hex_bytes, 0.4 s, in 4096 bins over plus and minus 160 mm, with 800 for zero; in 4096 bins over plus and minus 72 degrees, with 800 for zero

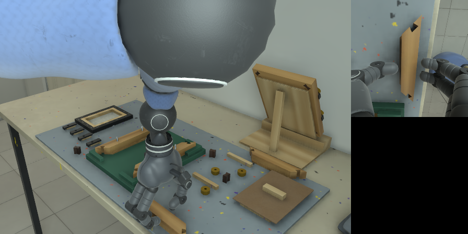R -39 582 658, 1 100 0, -74 0 -67, 43, tips 0 -34 158, 15 32 160, -15 32 160. Base. Camera 614, -1 44 90, 100 1 0

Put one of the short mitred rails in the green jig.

7FC80285D7FC7FD7FFB6A800800800800800800800800800800800800
